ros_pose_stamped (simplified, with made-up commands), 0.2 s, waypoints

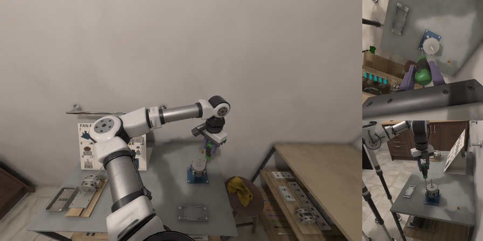R 594 -235 277, 0 1 -100, 92 39 0, 33. Base. Camera 255 -20 714, 79 -19 -58, -23 -97 0
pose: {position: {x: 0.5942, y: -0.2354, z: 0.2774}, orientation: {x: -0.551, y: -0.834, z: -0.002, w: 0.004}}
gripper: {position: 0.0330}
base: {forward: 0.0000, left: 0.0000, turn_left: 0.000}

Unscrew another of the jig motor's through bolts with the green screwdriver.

pose: {position: {x: 0.5941, y: -0.2358, z: 0.2775}, orientation: {x: -0.754, y: -0.656, z: 0.000, w: 0.002}}
gripper: {position: 0.0237}
